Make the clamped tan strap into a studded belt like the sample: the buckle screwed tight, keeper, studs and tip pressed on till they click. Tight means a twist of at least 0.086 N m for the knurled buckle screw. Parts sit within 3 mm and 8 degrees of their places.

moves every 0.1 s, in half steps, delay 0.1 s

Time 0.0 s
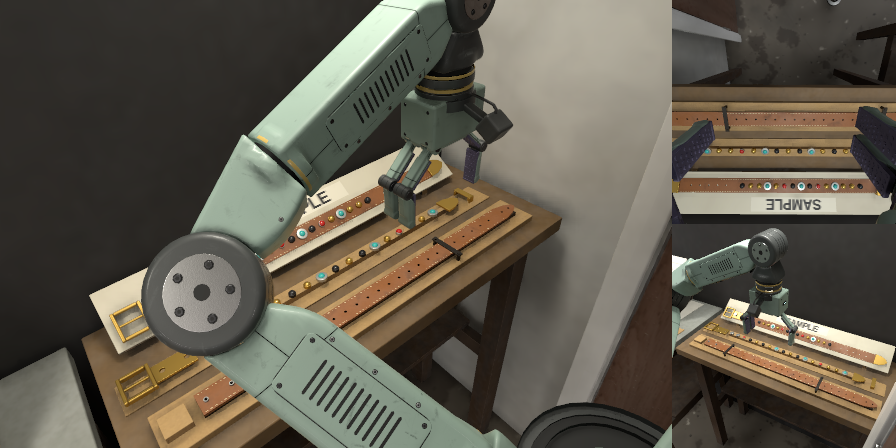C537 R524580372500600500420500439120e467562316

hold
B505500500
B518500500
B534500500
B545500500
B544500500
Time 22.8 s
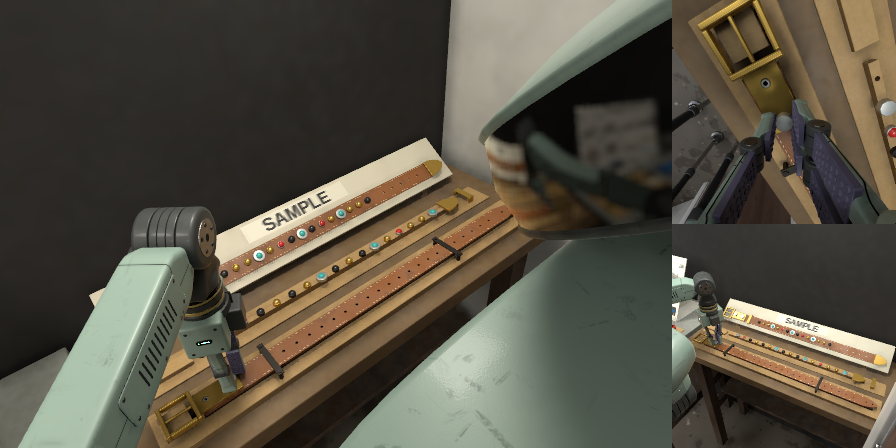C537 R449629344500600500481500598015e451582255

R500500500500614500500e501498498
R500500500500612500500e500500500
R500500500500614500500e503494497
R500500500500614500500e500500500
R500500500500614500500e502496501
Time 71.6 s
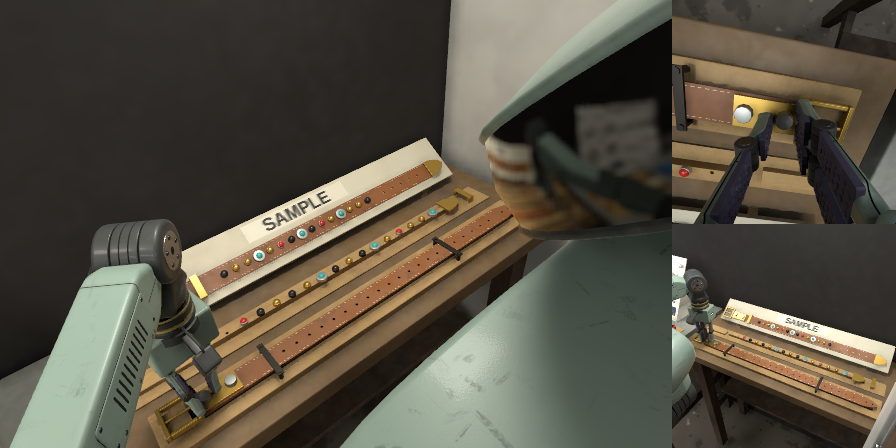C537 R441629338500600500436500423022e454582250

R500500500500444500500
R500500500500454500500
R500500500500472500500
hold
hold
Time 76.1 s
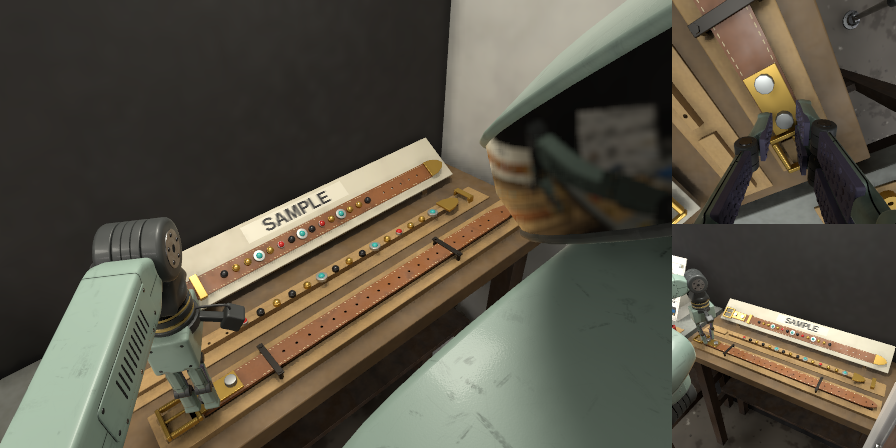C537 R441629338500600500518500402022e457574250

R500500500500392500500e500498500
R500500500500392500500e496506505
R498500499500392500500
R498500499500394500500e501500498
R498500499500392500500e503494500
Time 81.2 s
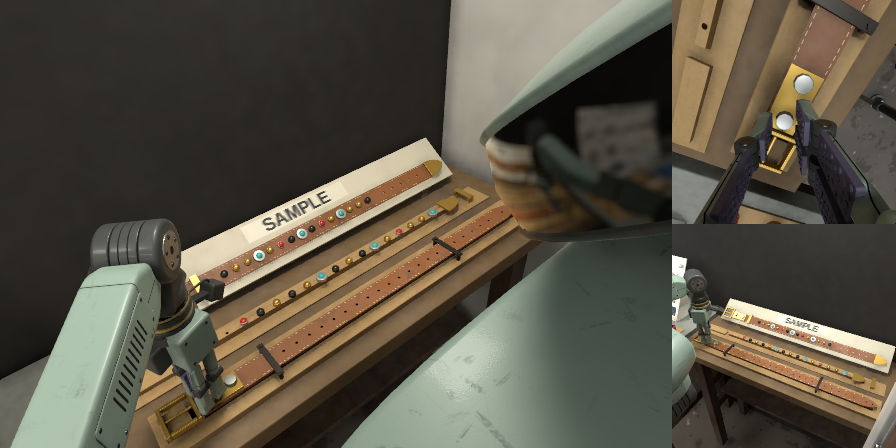C537 R441629338500600500584500445022e453584250

R503502503488528511500e507448516
R502502501488518511500
R500504500494510508500
hold
hold
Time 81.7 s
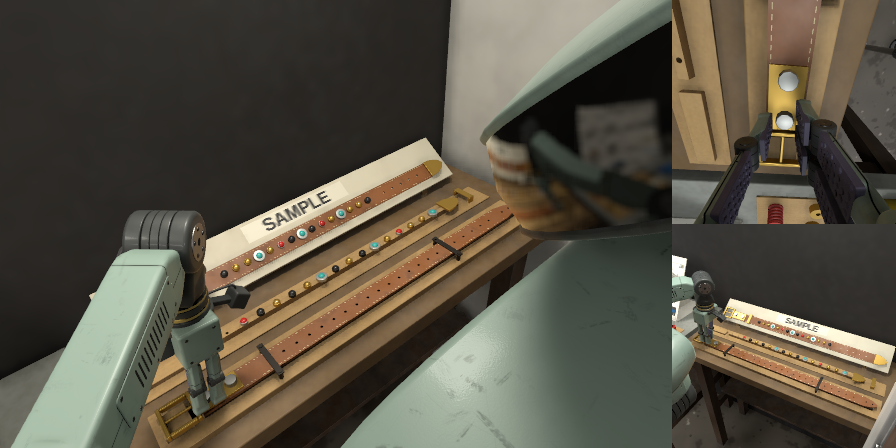C537 R441629338491599492566500425022e453577254

hold
hold
R500502500
R499504502
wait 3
R500502500501500498478
hold
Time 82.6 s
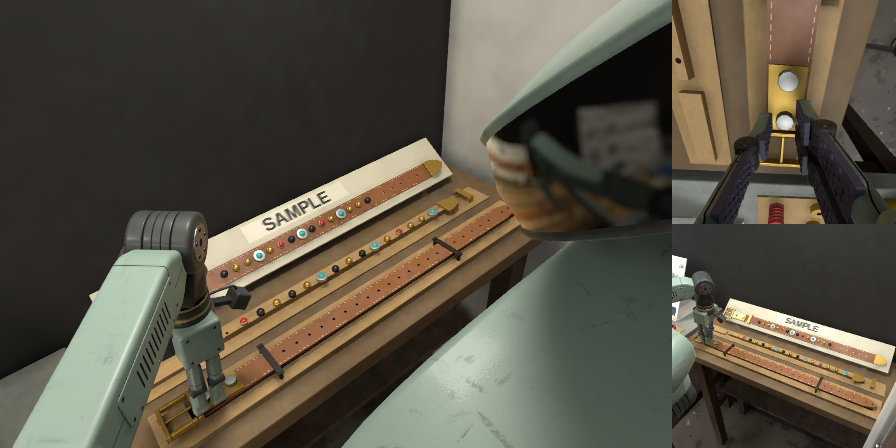C537 R441630338491599492566500424022e453577254

hold
hold
hold
hold
hold
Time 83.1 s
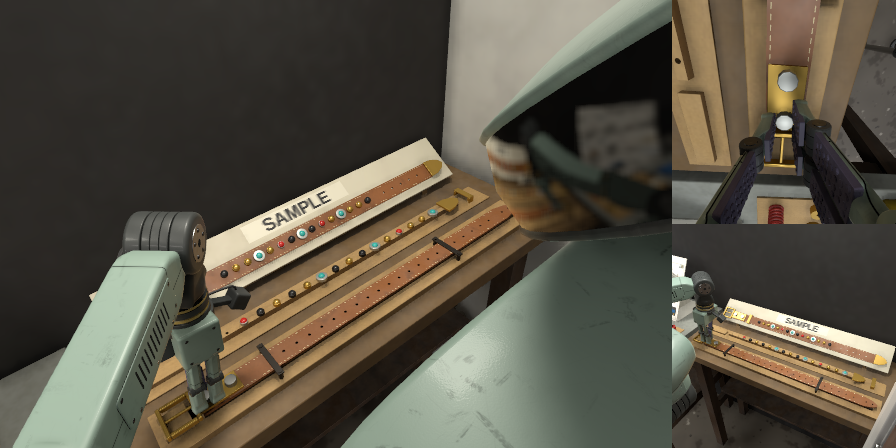C537 R441630338491599492566500424015e453577254

hold
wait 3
R499502502500504500500
R499502502500506500500
R499502502500508500500
R499502502502510501500
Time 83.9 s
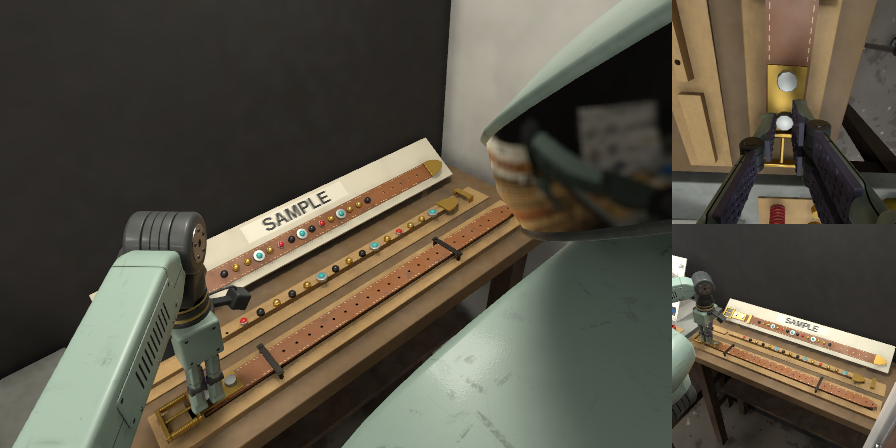C537 R441630338491599492564499423015e453578254

hold
hold
R499502502500502500514
R499502502500502500507
hold
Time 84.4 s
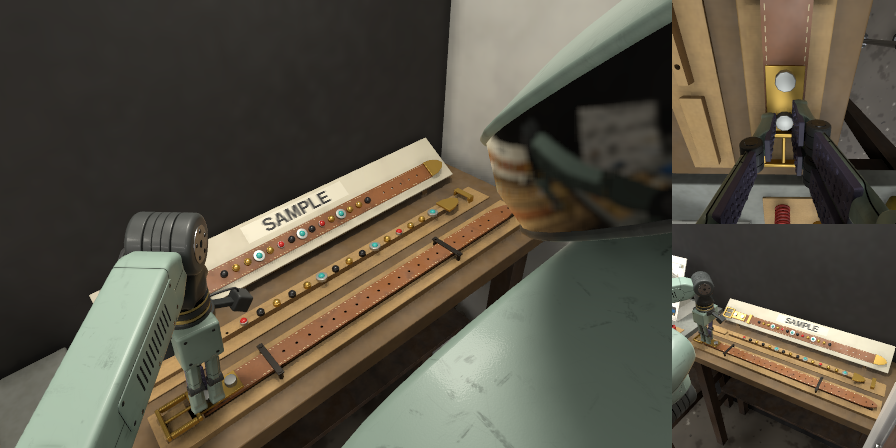C537 R441630338491599493561500421015e453578253

hold
R501502498
hold
hold
R500490500
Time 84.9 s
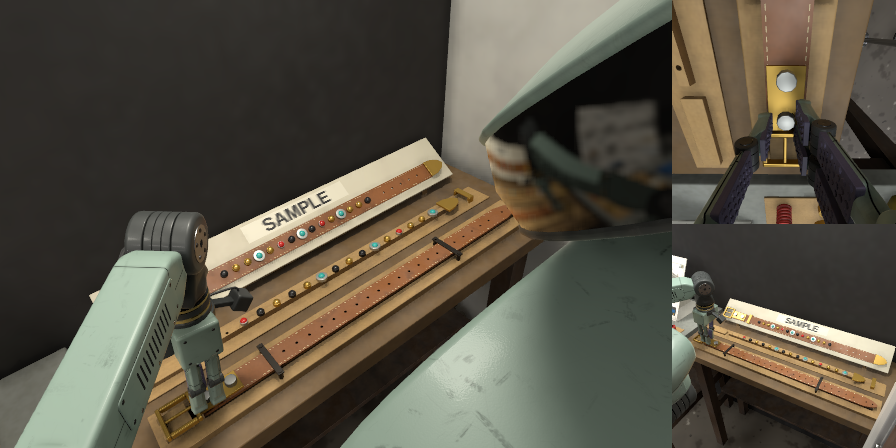C537 R441630339490599493561500421022e453578253

R502476501500500500536
R514462514
R529460530501500498500
R551468554
R568480571
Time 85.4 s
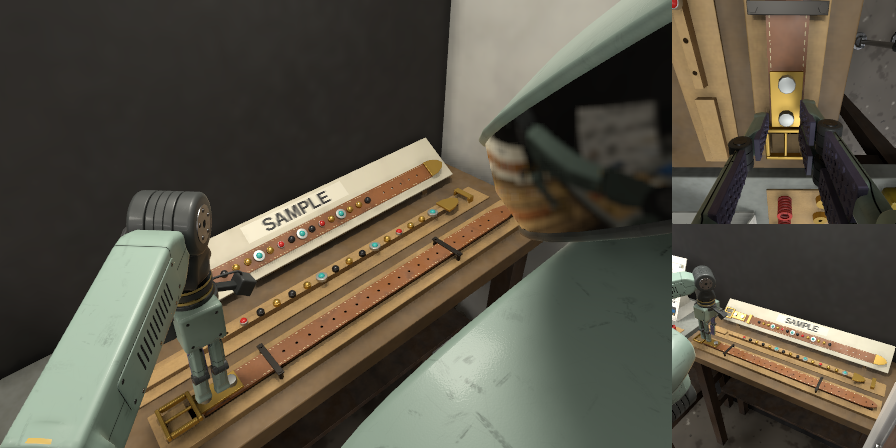C537 R444623341491599493561500421033e453574256

R578492581501500498500
R579498583
R581500584503500497500e473496600
R579500583e475504604
R579500583503500497500
